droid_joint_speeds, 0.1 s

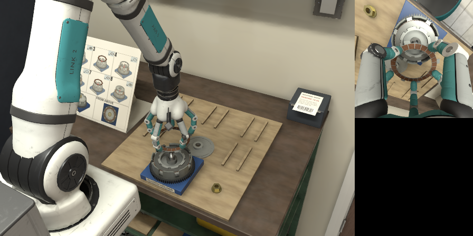R joints -2 24 126 0 29 -66, 479 19 127, 1 0 -100, 38 93 1, 91, tips 0 -52 146, 57 -19 147, 32 44 147, -32 44 147, -57 -19 147. Torso joints 786. Base. Camera -191 -444 845, 65 43 -63, 51 -86 -5

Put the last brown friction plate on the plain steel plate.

[0.14, -0.04, 0.36, 0.00, -0.31, -0.14, 0.52, 0.000, 0.000, 0.000, 0.000, 0.000, 0.000, 0.000, 0.000, 0.000, 0.000, 0.000, 0.000, 0.000, 0.000, 0.000, 0.000, 0.000, 0.000, 0.00]
